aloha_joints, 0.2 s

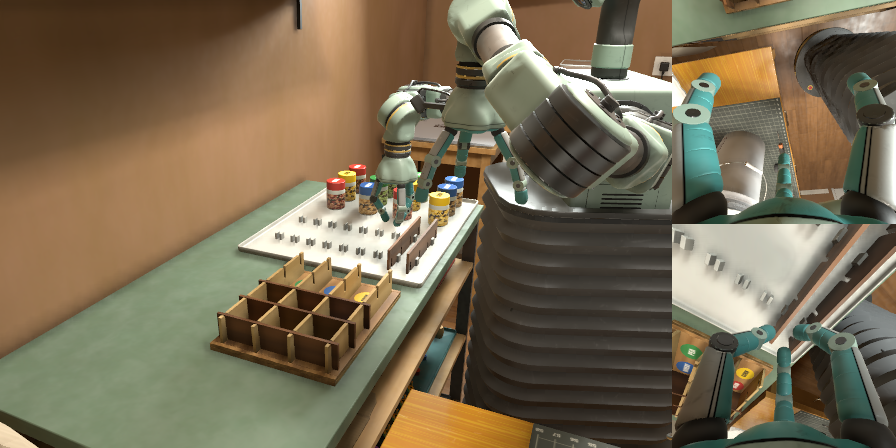R joints 82 39 -84 126 -133 115 63, 395 -150 116, 0 0 -100, -96 27 0, 24, tips 0 -20 147, 18 10 146, -17 10 147. L joints 109 57 -69 133 -109 139 -60, 303 257 327, 0 0 -100, 0 -100 0, 142, tips 0 82 147, 71 -41 147, -71 -41 147. Torso joints 352. Base. Camera 444 1089 594, 7 -93 -37, -100 -7 0
[1.910, 1.003, -1.199, 2.319, -1.897, 2.431, -1.049, 1.00, 0.000, 0.082, 0.147, 0.071, -0.041, 0.147, -0.071, -0.041, 0.147, 1.428, 0.689, -1.469, 2.191, -2.328, 2.010, 1.098, 0.17, 0.000, -0.020, 0.147, 0.018, 0.010, 0.146, -0.017, 0.010, 0.147, 0.352, 0.000, 0.000, 0.000]

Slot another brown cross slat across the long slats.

[1.910, 1.003, -1.200, 2.319, -1.898, 2.431, -1.049, 1.00, 0.000, 0.082, 0.147, 0.071, -0.041, 0.147, -0.071, -0.041, 0.147, 1.367, 0.845, -1.465, 2.306, -2.362, 1.984, 1.155, 0.17, 0.000, -0.020, 0.147, 0.018, 0.010, 0.146, -0.018, 0.010, 0.147, 0.352, 0.000, 0.000, 0.000]
